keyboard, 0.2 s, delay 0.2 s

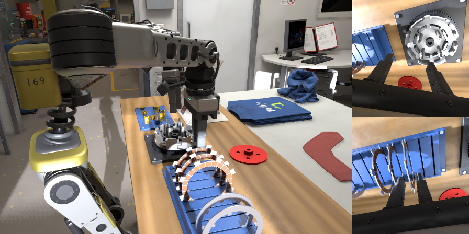R 51 305 608, 0 100 0, -24 0 97, 22. L -5 303 838, 7 98 -19, 21 17 96, 66. Base. Camera 468, -1 37 93, 100 2 0

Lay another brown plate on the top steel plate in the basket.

R> f9
